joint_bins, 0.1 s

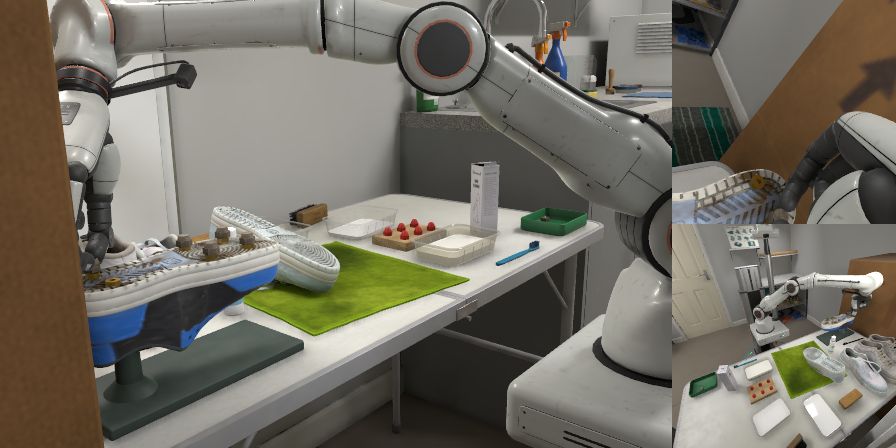R joints -39 47 43 4 110 -128, 497 535 859, -2 3 -100, -65 76 3, 2, tips 24 48 155, 26 80 157, 9 64 90, -14 61 80, -31 59 72. Torso joints 282. Base. Camera -164 844 1072, 66 -71 -24, -73 -68 -3

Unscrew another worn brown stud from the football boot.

128 128 128 128 128 128 0 128 128 128 127 128 128 128 128 128 128 128 128 128 128 128 128 128 128 128
